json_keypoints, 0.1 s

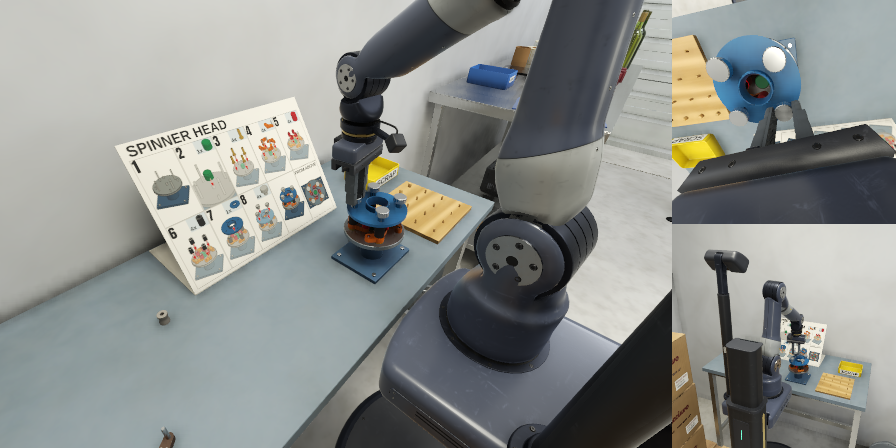R 375 -43 963, -1 -1 -100, -14 99 0, 24. Base. Camera 43 424 1314, 51 -62 -60, -76 -65 3
{"arm": {"points": [376.4, -42.6, 1082.5, 377.9, -65.2, 962.6, 371.8, -21.4, 962.4]}, "base": [0.0, 0.0, 0.000]}

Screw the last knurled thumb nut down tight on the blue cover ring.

{"arm": {"points": [376.4, -42.6, 1081.3, 390.1, -66.1, 961.2, 360.1, -19.8, 961.4]}, "base": [-0.1, -0.1, 0.000]}
